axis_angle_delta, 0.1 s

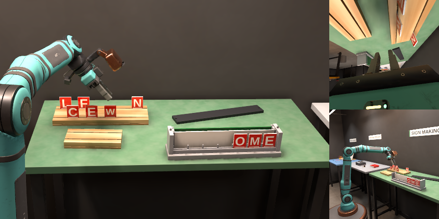R 600 -394 145, -15 -61 -78, 97 -25 0, 24. Base. Camera -909 -57 826, 85 -31 -43, -33 -94 3

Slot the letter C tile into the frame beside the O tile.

position: 4.3 5.3 -0.1; rotation: 0.77 0.23 -0.60 0.7
base: 0.0 0.0 0.0
